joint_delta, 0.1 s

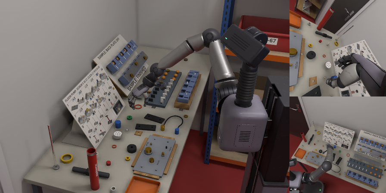R joints 166 34 -10 113 -5 -19 -47, 479 -261 187, 0 0 -100, 91 41 0, 48, tips 13 11 105, 18 71 106, 3 73 105, -10 74 102. Torso joints 702. Base. Camera 400 1149 1126, 3 -85 -53, -100 -4 0

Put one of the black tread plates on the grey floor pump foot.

R472654481458415444350507t500494500i500502500m500501500r500500500 B500500500
